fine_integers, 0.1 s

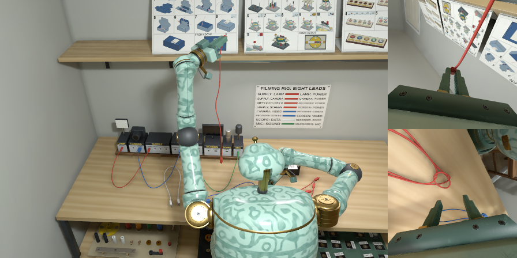R 415 -96 85, -9 34 -93, -79 55 28, 50. L 519 122 813, 65 -72 25, 75 65 -10, 11. Base. Camera -747 218 1262, 82 2 -57, 0 -100 -4
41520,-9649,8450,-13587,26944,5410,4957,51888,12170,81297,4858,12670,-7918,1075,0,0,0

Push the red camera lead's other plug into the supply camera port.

43289,-7054,7990,-9205,28796,6503,4957,52092,12148,80468,4601,12940,-7290,0,-4,-11,-1
